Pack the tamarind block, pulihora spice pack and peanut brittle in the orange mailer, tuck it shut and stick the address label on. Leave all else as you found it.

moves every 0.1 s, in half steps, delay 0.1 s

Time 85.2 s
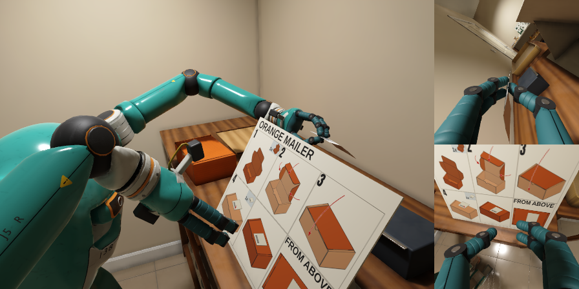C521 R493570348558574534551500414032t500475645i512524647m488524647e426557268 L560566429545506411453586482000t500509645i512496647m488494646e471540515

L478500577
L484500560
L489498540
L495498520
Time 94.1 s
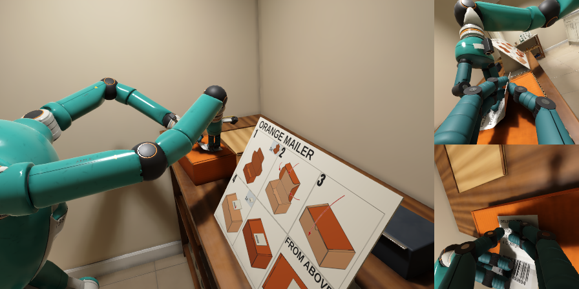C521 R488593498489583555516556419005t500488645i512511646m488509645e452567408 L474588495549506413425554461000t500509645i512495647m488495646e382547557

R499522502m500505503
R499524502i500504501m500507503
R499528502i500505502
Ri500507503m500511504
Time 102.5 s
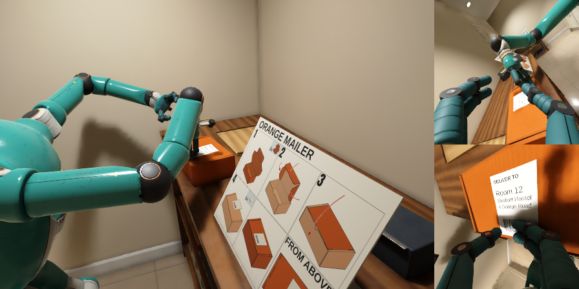C521 R468591488484585551525553419035t500477645i512529648m488527647e456573394 L454566518550502414441574467051t500534646i512467647m488467647e353541565

R506424472500498500500i500509499m500507499
R508426456500494500500i500495500m500498500
R509436441500494500500i500489500
R510442433500494500500i500492500m500497500
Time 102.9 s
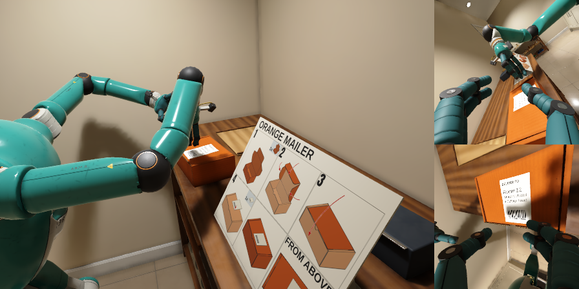C521 R469577481483585551527553420054t500466645i512539647m488535646e457566392 L454565518550502414441574467051t500534646i512467647m488467647e353541565

R508448433500492500500
R508460445
R505474463499496502500
R503488482
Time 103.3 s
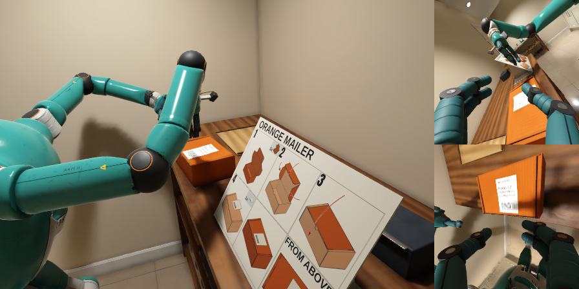C521 R471567468482585550530553421050t500466645i512533647m488533646e458562384 L454565518550502414441574467051t500534646i512467647m488467647e353541565

R501496496
hold
hold
hold
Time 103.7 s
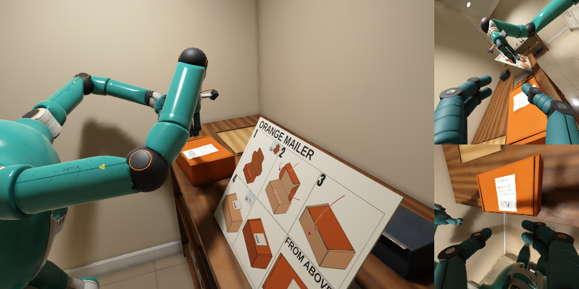C521 R472566466481585550530553421050t500466645i512533647m488533646e458561383 L454565518550502414441574467051t500534646i512467647m488467647e353541565

hold
hold
hold
hold
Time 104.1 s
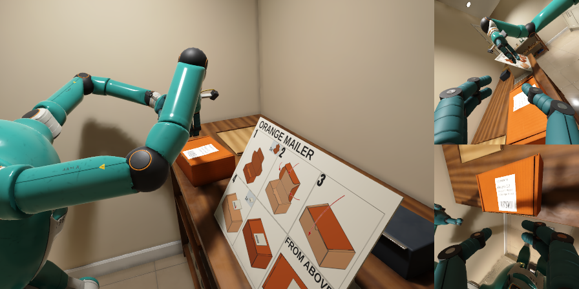C521 R471566466481585550530553421050t500466645i512533647m488533646e458561383 L454565518550502414441574467051t500534646i512467647m488467647e353541565

hold
hold
hold
hold
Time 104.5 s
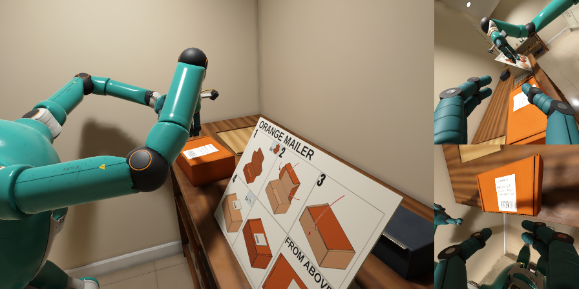C521 R471566466481585550530553421050t500466645i512533647m488533646e458561383 L454565518550502414441574467051t500534646i512467647m488467647e353541565

done
